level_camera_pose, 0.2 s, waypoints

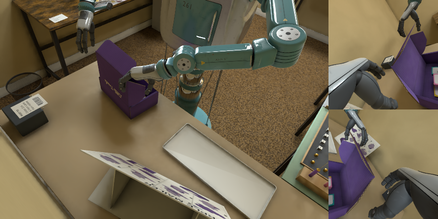R -273 571 812, 3 96 -27, -15 -26 -95, 68, tips 15 5 125, 21 88 125, 4 89 126. L -57 572 576, -26 96 7, 97 26 5, 69, tips 15 -5 124, 21 -89 126, 4 -89 125. Base. Camera 790, 6 76 65, 100 -8 0
R432643453503596473485474405068t500500500i500500500m500500500 L486643394474596507597526505069t500500500i500500500m500500500 B500500500

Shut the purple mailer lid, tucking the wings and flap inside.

R434646451499597475494475403068t500499500 L484646397476597502597524496068t500499500
